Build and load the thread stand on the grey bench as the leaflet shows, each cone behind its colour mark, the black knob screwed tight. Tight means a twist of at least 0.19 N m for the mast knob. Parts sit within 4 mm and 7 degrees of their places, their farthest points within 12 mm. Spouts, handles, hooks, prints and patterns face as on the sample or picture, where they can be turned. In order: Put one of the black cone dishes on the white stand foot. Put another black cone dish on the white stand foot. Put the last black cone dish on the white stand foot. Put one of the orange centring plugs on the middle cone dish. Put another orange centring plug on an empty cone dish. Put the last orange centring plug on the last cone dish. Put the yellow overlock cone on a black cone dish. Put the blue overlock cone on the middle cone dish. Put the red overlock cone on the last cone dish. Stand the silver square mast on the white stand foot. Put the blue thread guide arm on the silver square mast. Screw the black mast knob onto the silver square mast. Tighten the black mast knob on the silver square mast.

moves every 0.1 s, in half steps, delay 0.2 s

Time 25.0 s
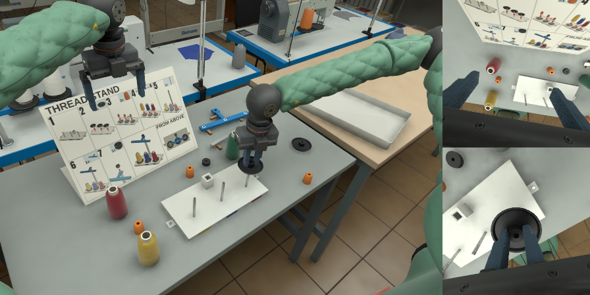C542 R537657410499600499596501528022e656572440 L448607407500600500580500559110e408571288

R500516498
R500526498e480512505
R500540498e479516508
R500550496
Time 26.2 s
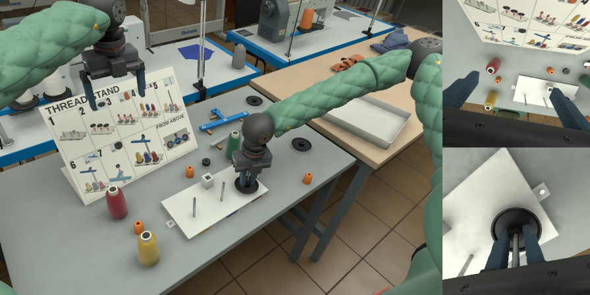C542 R537679409500600499596501528022e651581444 L448607407500600500580500559110e408571288

hold
R500498498500500500526
hold
hold
hold
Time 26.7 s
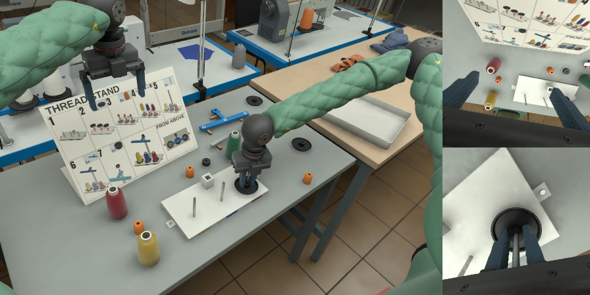C542 R537680409500600499596500528030e651581444 L448607407500600500580500559110e408571288

R500488498
R500476500
R497462512
R491450535
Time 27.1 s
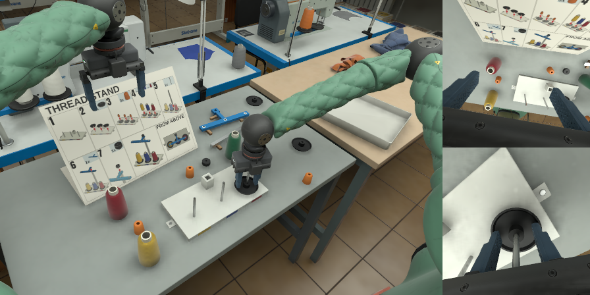C542 R537680409500600499596501528048e651581444 L448607407500600500580500559110e408571288

R488452559
R488468579e502494498
R505484588e514500497
R535490590
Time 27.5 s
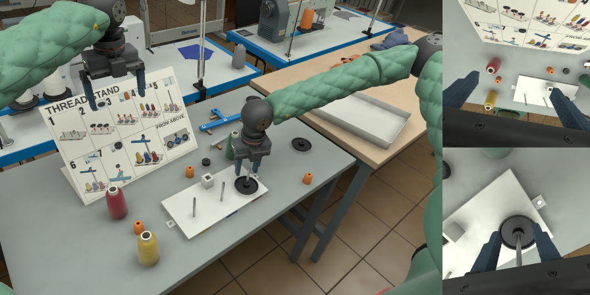C542 R536671417500600499596501528048e654579442 L448607407500600500580500559110e408571288

R562492582
R580490572502500500500e575522484
R583490564e573516480
R585490560e574516476
